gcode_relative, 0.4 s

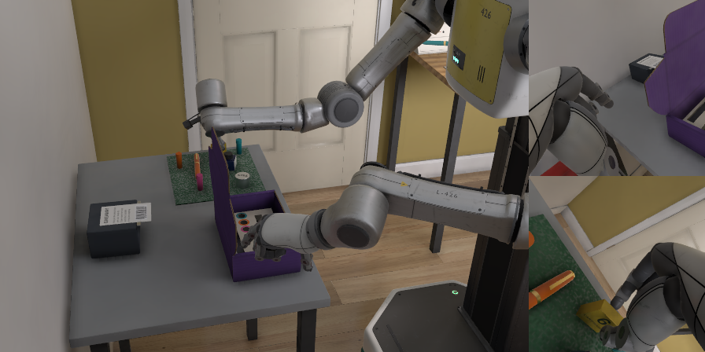R 654 -374 47, -32 -7 -94, 21 -98 0, 12, tips 15 29 134, 16 68 136, 7 47 81, -11 43 72. L 652 327 184, 3 -42 -91, -89 40 -21, 74, tips 9 10 133, 16 -112 134, 7 -47 80, -11 -43 72. Base. Camera 870 1214 898, -18 -84 -52, -98 22 0

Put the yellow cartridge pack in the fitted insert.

T1 G91 G1 X0.3 Y0.2 Z-1.3 A0.2 B-0.3 C0.5 S1.9
T1 M100 (thumb) 1.8 6.0 0.1
T1 M100 (index) 1.5 -7.6 0.2
T2 G91 G1 X0.0 Y0.0 Z0.0 A0.0 B0.0 C0.0 S73.2
